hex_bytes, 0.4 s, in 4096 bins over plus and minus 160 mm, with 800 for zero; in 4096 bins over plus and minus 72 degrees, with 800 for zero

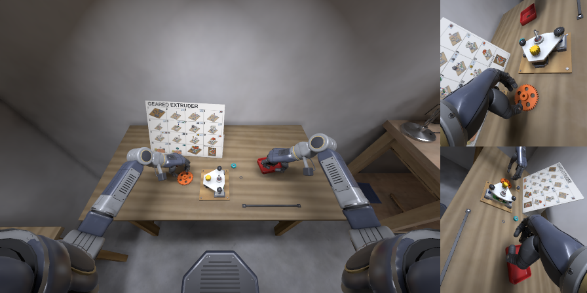R 235 607 370, -1 100 0, -94 -1 35, 10, tips 17 29 107, 17 65 108, 6 43 74, -10 40 66, -22 39 59. L -192 664 390, 0 100 0, -79 0 -62, 39, tips 15 -20 124, 23 -74 125, 6 -74 125, -10 -40 66, -21 -39 59. Base. Head 0 50. Camera 732, 0 77 64, 100 0 0

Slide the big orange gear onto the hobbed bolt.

7C176A7E77FB7FF7F5E3C8008008008008008008008008008008008008008008008257918638037FB7BA982800800800800800800800800800800800800800800800800800800800800
